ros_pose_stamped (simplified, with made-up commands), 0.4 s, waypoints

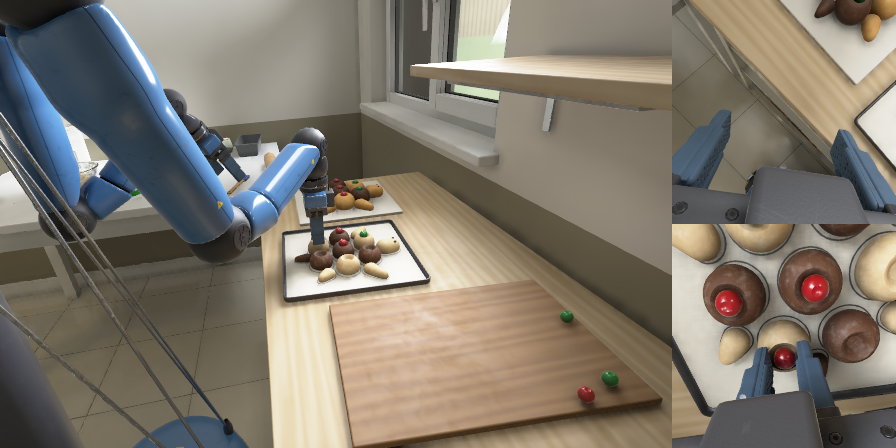R 503 -35 49, 0 0 -100, -55 -83 0, 25. L 438 252 173, 52 5 -85, 10 -100 0, 94. Base. Camera 12 -675 459, 59 68 -43, 74 -67 -6
right_pose: {position: {x: 0.5032, y: -0.0345, z: 0.0488}, orientation: {x: 0.958, y: -0.288, z: 0.001, w: 0.001}}
right_gripper: {position: 0.0246}
left_pose: {position: {x: 0.4382, y: 0.2516, z: 0.1729}, orientation: {x: -0.961, y: -0.047, z: -0.271, w: 0.013}}
left_gripper: {position: 0.0940}
base: {forward: 0.0000, left: 0.0000, turn_left: 0.000}

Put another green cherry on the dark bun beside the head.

right_pose: {position: {x: 0.5073, y: -0.0548, z: 0.0828}, orientation: {x: 0.958, y: -0.288, z: 0.007, w: -0.001}}
right_gripper: {position: 0.0295}
left_pose: {position: {x: 0.4382, y: 0.2515, z: 0.1729}, orientation: {x: -0.961, y: -0.047, z: -0.271, w: 0.013}}
base: {forward: 0.0000, left: -0.0001, turn_left: 0.000}
